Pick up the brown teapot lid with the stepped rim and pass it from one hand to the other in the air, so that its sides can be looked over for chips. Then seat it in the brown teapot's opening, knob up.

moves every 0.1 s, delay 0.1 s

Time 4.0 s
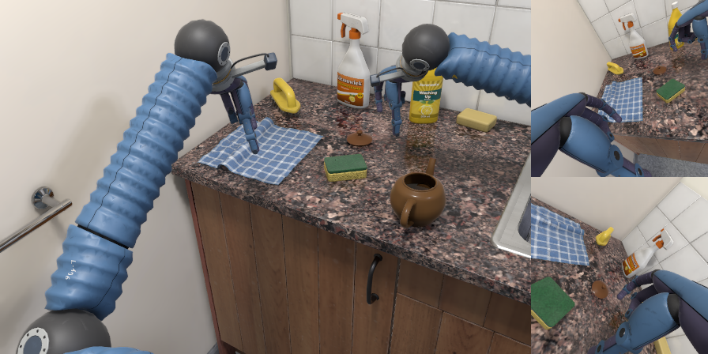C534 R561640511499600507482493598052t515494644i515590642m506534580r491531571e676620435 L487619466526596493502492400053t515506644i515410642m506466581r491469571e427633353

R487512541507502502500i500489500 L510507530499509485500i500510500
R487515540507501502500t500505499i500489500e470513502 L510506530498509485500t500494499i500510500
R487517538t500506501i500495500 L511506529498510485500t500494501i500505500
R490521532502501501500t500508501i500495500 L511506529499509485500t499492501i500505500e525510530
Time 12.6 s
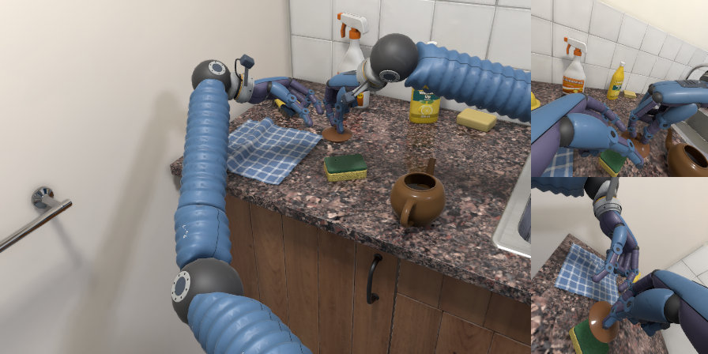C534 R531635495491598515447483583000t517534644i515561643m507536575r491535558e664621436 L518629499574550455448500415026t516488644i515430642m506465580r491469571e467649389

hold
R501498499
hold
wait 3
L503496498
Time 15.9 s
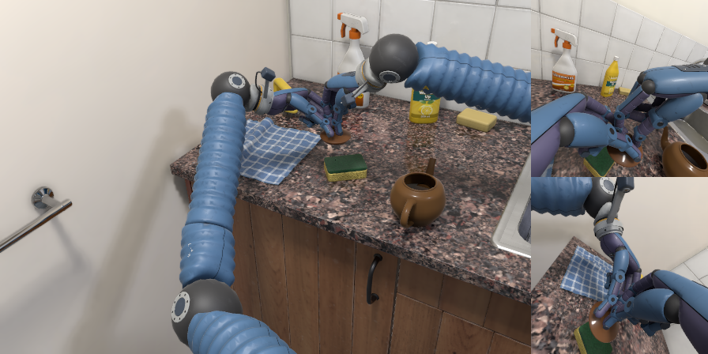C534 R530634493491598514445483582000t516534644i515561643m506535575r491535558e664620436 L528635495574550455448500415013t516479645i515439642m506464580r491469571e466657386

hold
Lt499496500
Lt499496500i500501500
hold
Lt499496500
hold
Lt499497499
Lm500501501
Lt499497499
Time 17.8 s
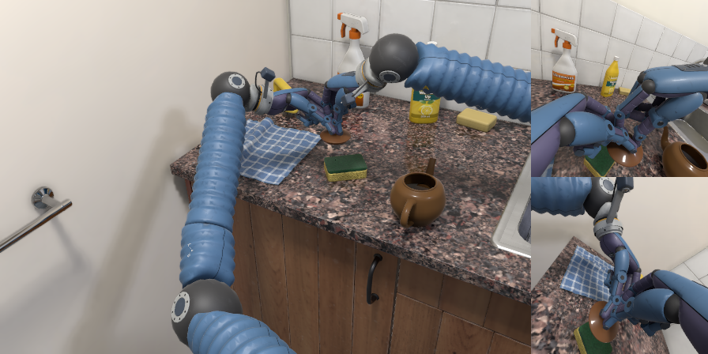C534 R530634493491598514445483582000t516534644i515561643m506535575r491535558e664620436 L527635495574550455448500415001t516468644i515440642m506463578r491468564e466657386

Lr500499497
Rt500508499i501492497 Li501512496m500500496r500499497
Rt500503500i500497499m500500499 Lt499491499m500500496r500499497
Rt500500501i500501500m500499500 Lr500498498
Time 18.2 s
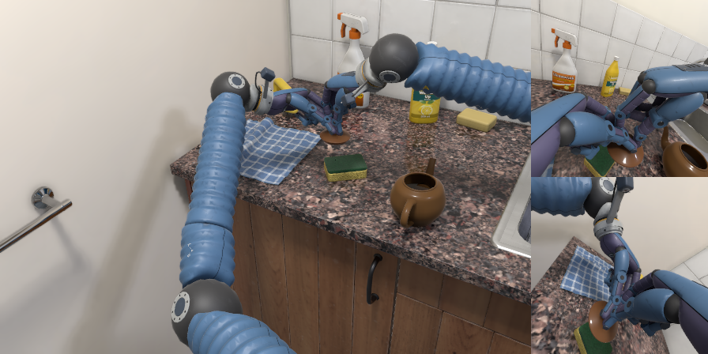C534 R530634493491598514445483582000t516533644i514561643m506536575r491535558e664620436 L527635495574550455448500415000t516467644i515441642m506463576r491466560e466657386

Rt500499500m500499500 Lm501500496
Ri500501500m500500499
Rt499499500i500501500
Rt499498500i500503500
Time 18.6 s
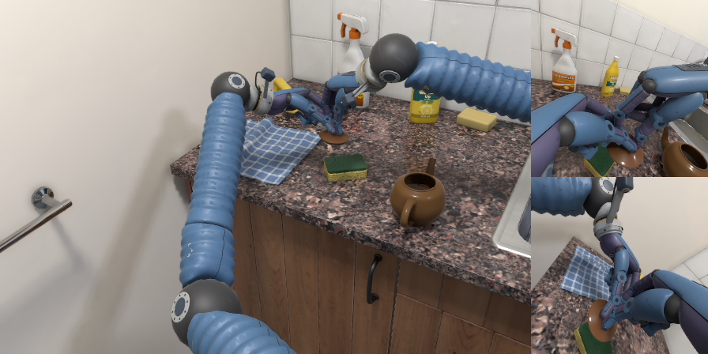C534 R530634493491598514445483582002t517531644i514562643m506535576r491535558e664620436 L527635495574551455448500415000t516468644i515442642m506463575r491464558e466657386

Rt498491501i500507500m500500501r500498503
Rt498484500i500510499m500500502r500497507
Rt498485500i501509499m501500503r500497508
Rt499493500i501503500m501500503r500499507
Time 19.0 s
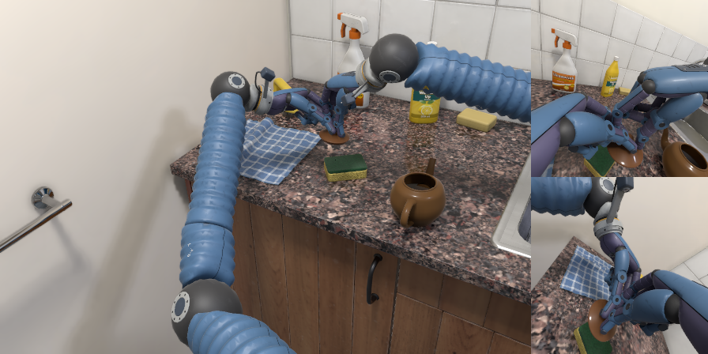C534 R530634493491598514445483582013t516524645i515569642m506534577r491533562e664620436 L527635495574550455448500415000t516468644i515442642m506463575r491464558e466657386

Rt499499500i500497500r500499505
Rt499500499i500495500m500501502
Ri500495500m500501502r500500502
Rm500501502r500500501
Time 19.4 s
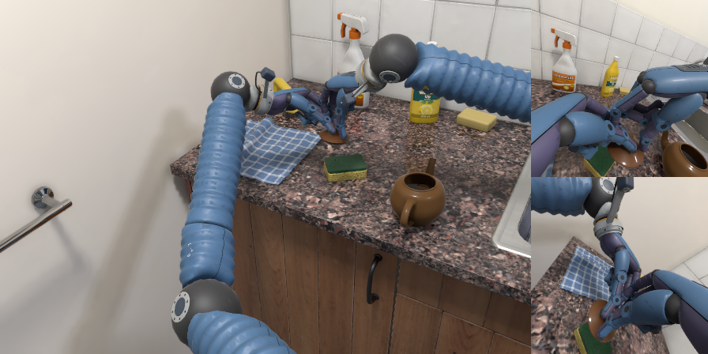C534 R530634493491598514445483582018t517518644i515569642m506533579r492531569e664620436 L527635495574550455448500415000t516468644i515442642m506463575r491464558e466657386

Ri500498500
R502497499i500498500
R503491498
R506484497i500498500
R508477497
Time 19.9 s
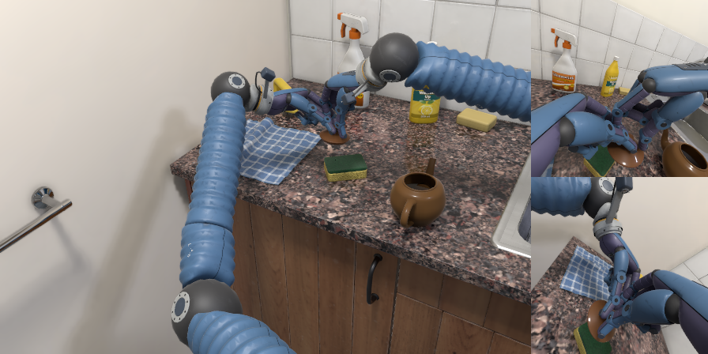C534 R531633493491599514445483582015t517520645i515567642m506534580r491531570e664620436 L527635495574550455448500415000t516468644i515442642m506463575r491464558e466657386

R510474501 L503498498
R513474511 L507498495
R516475520 L513498490
R518475529 L522498482
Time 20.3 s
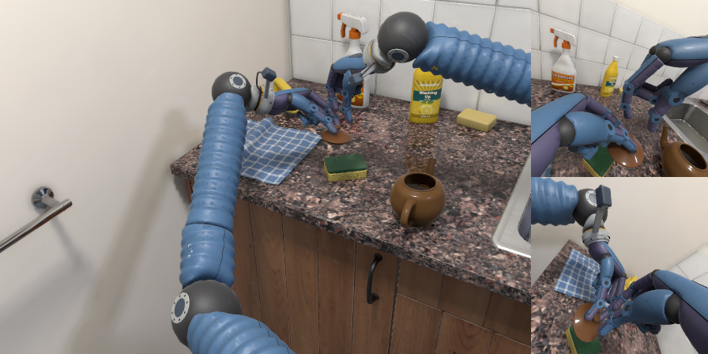C534 R534623494491598515445483582014t517520645i515565642m506534580r491531570e666615436 L529635494574551455448500415000t516468644i515442642m506463575r491464558e465658386

R519474533 L531497476e495515491
R518476530 L535497472e494515490
R515480525 L537496471
R511485518m500501502 L538497470
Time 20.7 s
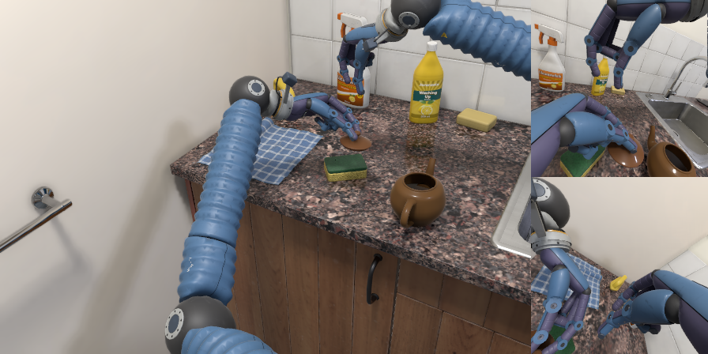C534 R542614507491599514445483582014t517520645i515565642m506534580r491531570e667610435 L540634484574551455448500415000t516468644i515442642m506463575r491464558e462664382

R508489511 L538497470
R505494505 L537497471
L536496472
Rm500500501 L531497476
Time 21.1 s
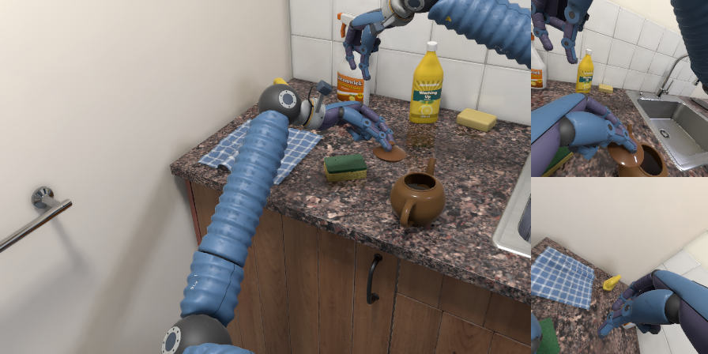C534 R546609513490599514445483582014t517520645i515565642m506534581r491531570e667608435 L555634471574551455448500415000t516468644i515442642m507463575r491464558e461670378

L525498481e501505498
L518498486
L512498490
L506498495
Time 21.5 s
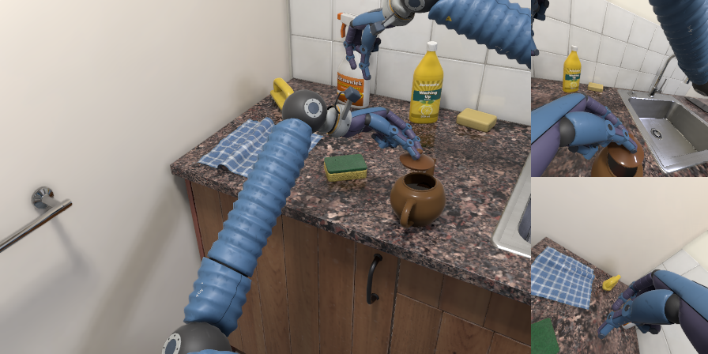C534 R546609513490598514445483582014t517520645i515565642m506534581r491531570e667608435 L565633462574551455448500415000t516468644i515442642m507463575r491464558e460672376

Li501510497m500500496
hold
hold
L501505499500500498500t499489499i501510496m500500496
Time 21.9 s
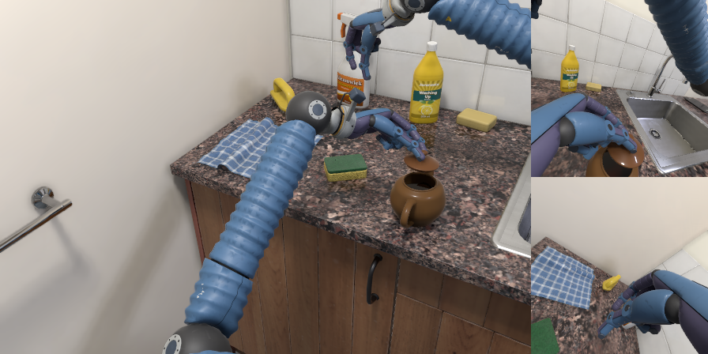C534 R546610513491598514445483582014t517520645i515565642m506534581r491531570e667608435 L567633461574550455448500415000t516467644i515443642m506463574r491464558e460673376

L501512500501500497500
L500517500502500496500
L500517500502500495500
L501515500t500489499m501500496
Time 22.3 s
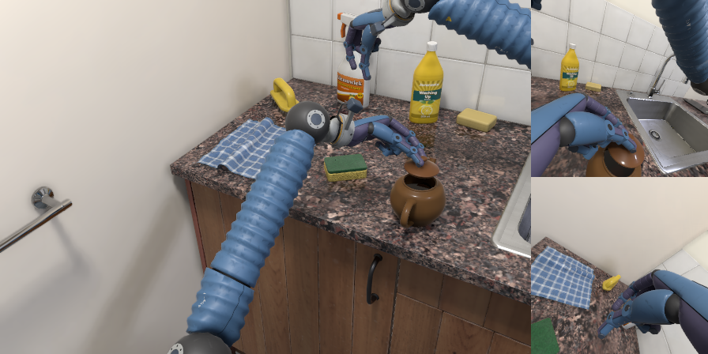C534 R546610513491598514445483582014t517520645i515565642m506534581r491531570e667608435 L567638461576548456448503415000t516467644i515443642m506463573r491464558e461678374

L501509499501500498500
L501505499
L501506499
L501506499
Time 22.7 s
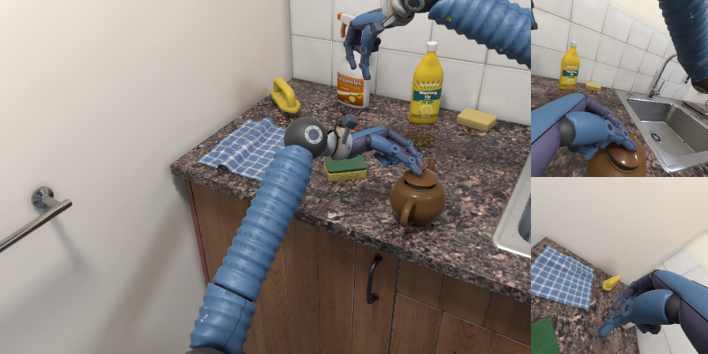C534 R546609513491598515445483582014t517520645i515565642m506534581r491531570e667608435 L567643462578546456448507415000t516467644i515442642m507463572r491464558e462683372

L501505499
hold
hold
hold
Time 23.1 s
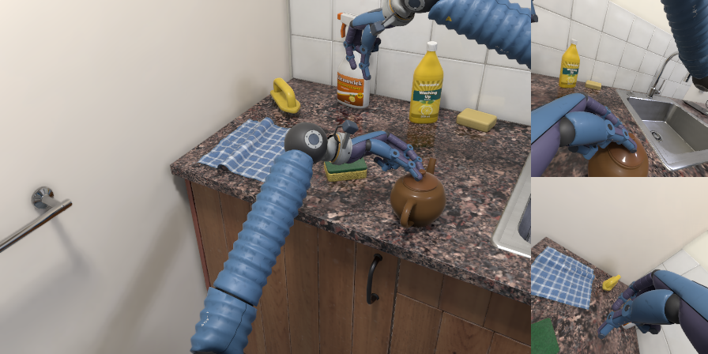C534 R546609513491598515445483582014t517520645i515565642m506534581r491531570e667608435 L567645461578546456448507415000t517467644i515442642m507463572r491464558e462684371

hold
L501499500t500492500i501508498
L501498500t500497500i500503499m500500499
Lt499500500i500499500m500500499
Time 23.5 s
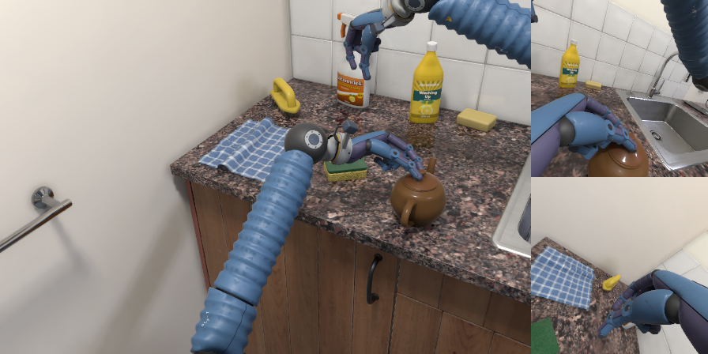C534 R546610513491598514445483582014t517520645i515565642m506534581r491531570e667608435 L567646462578545456448507415000t517467644i515442642m507463572r491464558e462684371

Lt499500500m500500499
Lt499501500i500499500m500500499
hold
Lt499504500i500497499
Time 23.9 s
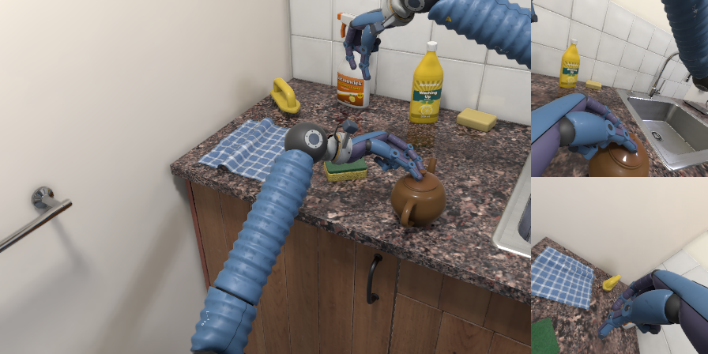C534 R546610513491598514445483582014t517520645i515565642m506534581r491531570e667608435 L567646462578546456448507415001t517468644i515440642m506463572r491464558e462684371

Lt499509501i500494500m500501502r500502504
Lt499513500i500492500m500500503r500502506
Lt498510500i500495500m500500503r500502507
Lt498506500i500499500m501500503r500501507
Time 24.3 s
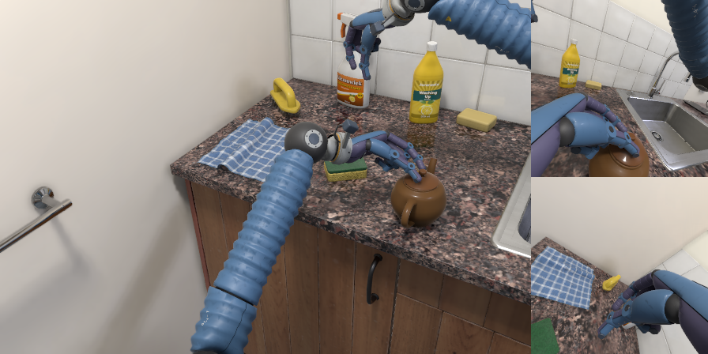C534 R546609513491598515445483582014t517520645i515565642m506534581r491531570e667608435 L567646462578546456448506415012t517476645i515434642m506465574r491466562e462684371

L500497499t498504500i500500501r500502506
L497493501t499507499i500496500m500500503
L493487503t499509499i500493500m500500503r500501502
L488477506t499512499i500490500
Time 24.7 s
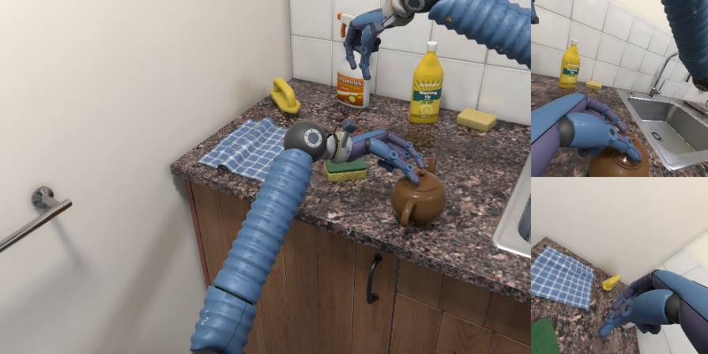C534 R546609513491598514445483582014t517520645i515565642m506534581r491531570e667608435 L566645462578546456448506415019t516483644i515431642m506465576r491468570e462683371

L485469507t498513499i500490500m500500503
L484463508t498512498i500489500
L486462507t499508499i500494500e498475513
L489465505i500498500
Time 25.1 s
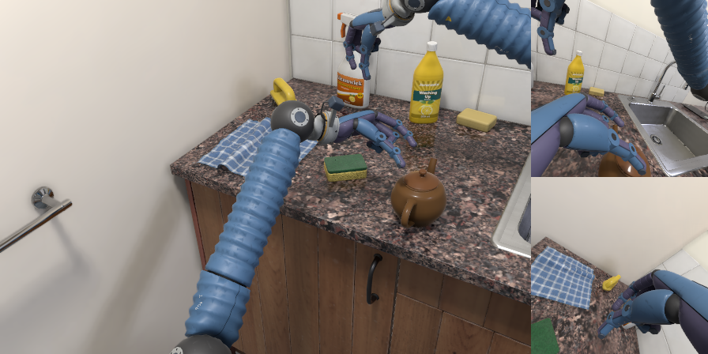C534 R546609513491598515445483582014t517520645i515565642m506534581r491531570e667608435 L560633466578546456448507415040t515497643i515418642m506465580r491469570e461676375

L492471504
L495480503
L497486501
L499493500
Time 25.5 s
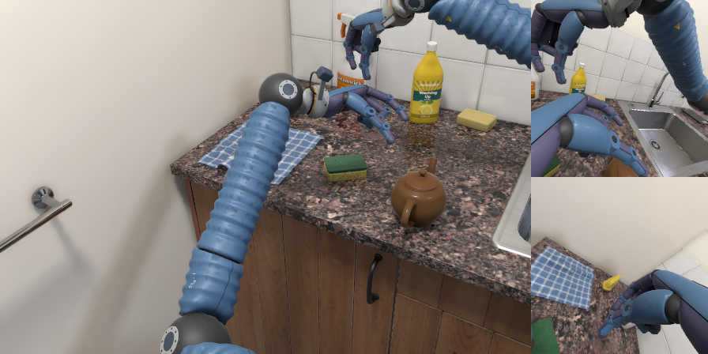C534 R546609513491598515445483582014t517520645i515565642m506534581r491531570e667608435 L556621468577546456448506415045t515501643i515416642m506465580r491469570e460668379

hold
hold
hold
hold
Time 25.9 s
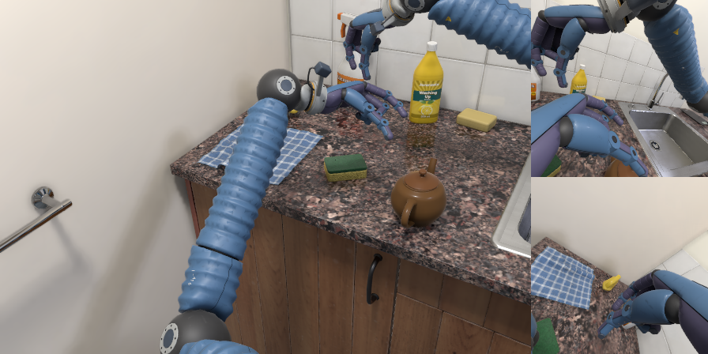C534 R546610513491598514445483582014t517520645i515565642m506534581r491531570e667608435 L555620468577546456448506415046t515501643i515416642m506465580r491469570e460667379

L501498499
hold
hold
hold
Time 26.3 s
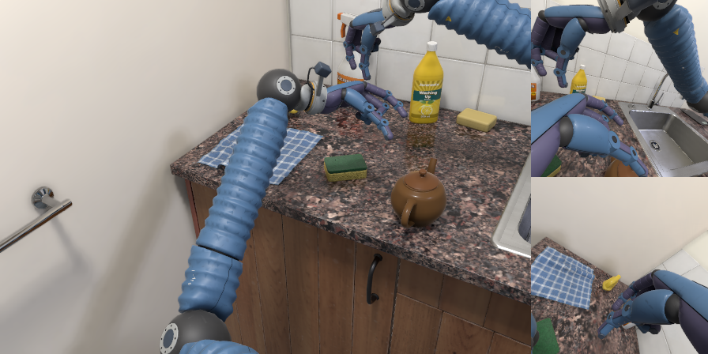C534 R546609513491598515445483582014t517520644i515565642m506534581r491531570e667608435 L555620468577546456448506415046t515501643i515416642m506465580r491469570e460667379

hold
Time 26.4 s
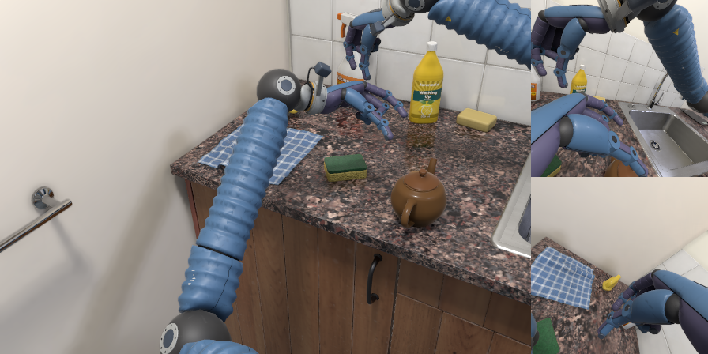C534 R546609513491598515445483582014t517520645i515565642m506534581r491531570e667608435 L555620468578546456448506415046t515501643i515416642m506465580r491469570e460667379

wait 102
Rm501500500
Rm501500500
Rm500500501
hold
hold
hold
hold
hold
hold
hold
hold
hold
hold
hold
hold
hold
hold
hold
hold
hold
hold
hold
hold
hold
hold
hold
hold
hold
hold
hold
hold
hold
hold
hold
hold
hold
hold
hold
hold
hold
hold
done
